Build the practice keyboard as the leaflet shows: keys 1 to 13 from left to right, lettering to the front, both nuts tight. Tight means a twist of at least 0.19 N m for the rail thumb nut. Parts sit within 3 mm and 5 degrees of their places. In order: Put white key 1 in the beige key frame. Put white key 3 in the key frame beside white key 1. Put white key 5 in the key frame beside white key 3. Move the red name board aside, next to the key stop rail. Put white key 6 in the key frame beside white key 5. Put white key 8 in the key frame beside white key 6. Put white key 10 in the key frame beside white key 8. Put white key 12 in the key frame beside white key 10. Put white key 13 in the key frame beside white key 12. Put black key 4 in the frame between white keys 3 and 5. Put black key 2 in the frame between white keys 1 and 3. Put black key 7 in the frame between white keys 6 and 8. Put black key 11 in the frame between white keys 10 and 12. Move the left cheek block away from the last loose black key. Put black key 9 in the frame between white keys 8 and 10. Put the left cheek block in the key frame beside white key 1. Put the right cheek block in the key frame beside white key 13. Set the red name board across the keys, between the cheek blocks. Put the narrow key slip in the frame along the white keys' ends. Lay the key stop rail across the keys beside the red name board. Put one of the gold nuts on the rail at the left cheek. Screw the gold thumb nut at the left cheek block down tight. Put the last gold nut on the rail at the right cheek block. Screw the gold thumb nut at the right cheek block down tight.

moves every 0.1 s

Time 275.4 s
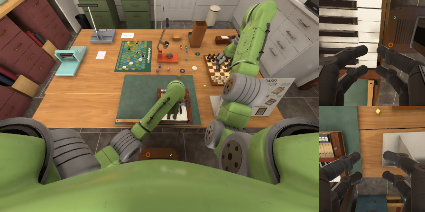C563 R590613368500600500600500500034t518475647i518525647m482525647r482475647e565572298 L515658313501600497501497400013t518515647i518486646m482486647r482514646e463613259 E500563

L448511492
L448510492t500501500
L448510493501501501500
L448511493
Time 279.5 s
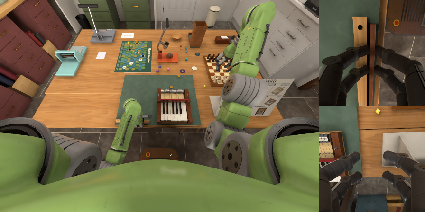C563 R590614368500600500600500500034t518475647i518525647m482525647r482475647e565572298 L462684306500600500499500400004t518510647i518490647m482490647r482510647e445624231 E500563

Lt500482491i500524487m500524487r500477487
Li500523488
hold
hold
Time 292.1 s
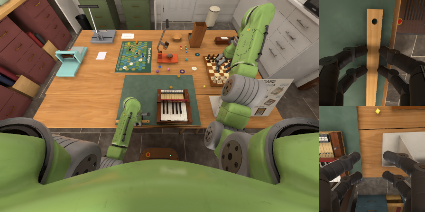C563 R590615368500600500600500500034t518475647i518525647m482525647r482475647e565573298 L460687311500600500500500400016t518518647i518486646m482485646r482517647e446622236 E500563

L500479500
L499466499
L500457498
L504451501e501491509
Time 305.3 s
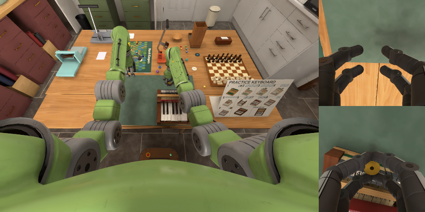C564 R515664379500600501591499541000t519495646i518506646m482507645r482495646e532603302 L447642385500600500500500400027t518522647i518479647m482479647r482522647e448590308 E500563

R467492460499457500500
R475494469499465499500
R482495478499474500500
R486497484498479500500
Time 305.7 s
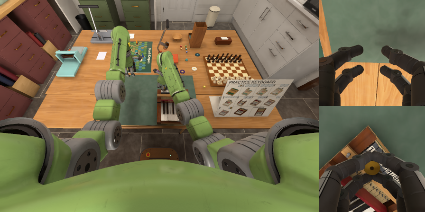C563 R504661366500600501560499580000t519495646i518506646m482507645r482495646e529605293 L447641385500600500500500400027t518522647i518479647m482479647r482522647e448590308 E500563

R487498485499480500500
R487500484499482500500
R486504481500486500500
R489509485500491500500
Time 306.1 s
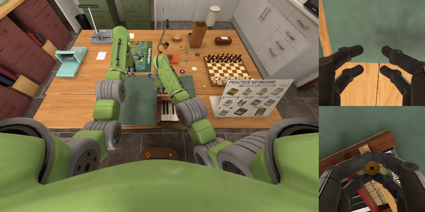C564 R499661361500600500539500592000t519495646i518506646m482507645r482495646e527595287 L447642385500600500500500400027t518522647i518479647m482479647r482522647e448590308 E500563

R496513492e498495499 Le500501502
R499509497
hold
R501500499
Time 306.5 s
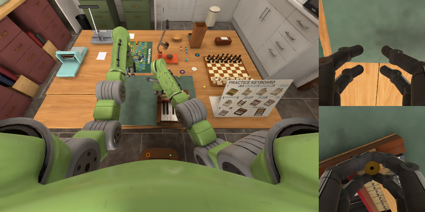C563 R497666358500600500534500594000t519495646i518506646m482507645r482495646e527595287 L447642385500600500500500400027t518522647i518479647m482479647r482522647e448591308 E500563

hold
hold
hold
R501499499500499500500
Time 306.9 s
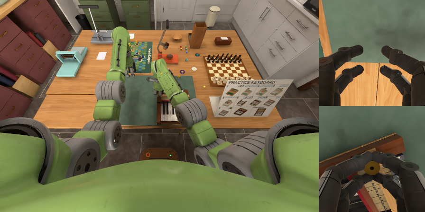C563 R497666358500600500534500594000t519495646i518506646m482507645r482495646e527595287 L447642385500600500500500400027t518522647i518479647m482479647r482522647e448591308 E500563

R502499499
hold
hold
hold
R500500499500502500500
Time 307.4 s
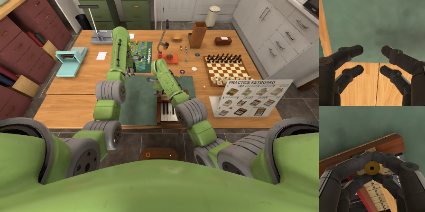C563 R497666358500600500533500594000t519495646i518506646m482507645r482495646e527595287 L447642385500600500500500400027t518522647i518479647m482479647r482522647e448591308 E500563

R500501499500505500500
R499502500500507500500
R499503500500509500500e499507503
R499503500500508500500
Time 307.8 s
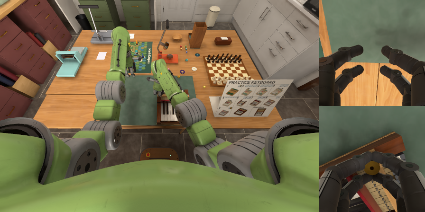C563 R497667358500600500542500591000t519495646i518506646m482507645r482495646e527595288 L447642385500600500500500400027t518522647i518479647m482479647r482522647e448590308 E500563

R500503499
R500502499
R501503498
R501503499
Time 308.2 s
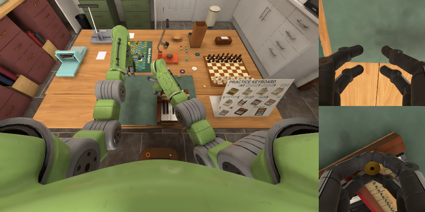C563 R496667358500600500545500589000t519495646i518506646m482507645r482495646e527596288 L447641385500600500500500400027t518522647i518479647m482479647r482522647e448590308 E500563

R501504499t500506497i500491496m500493497r500507497
R501504499
R501503499
R501502499
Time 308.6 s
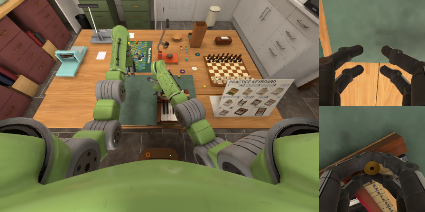C563 R496669358500600500545500589000t519495646i518506646m482507645r482495646e527597288 L447641385500600500500500400027t518522647i518479647m482479647r482522647e448590308 E500563

hold
Rt500507497i500490496m500491497r500509496e501519498
Rt500506497i500491496m500493497r500507496e501519498
hold
